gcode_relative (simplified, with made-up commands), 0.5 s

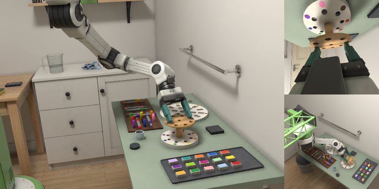R 730 -180 868, 16 -69 -71, 97 23 0, 80. Base. Camera 402 -1222 1334, 16 93 -32, 98 -19 -5

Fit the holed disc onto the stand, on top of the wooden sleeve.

G91 G1 X1.2 Y-0.4 Z-5.7 A-0.5 B0.0 C0.0 S69.7
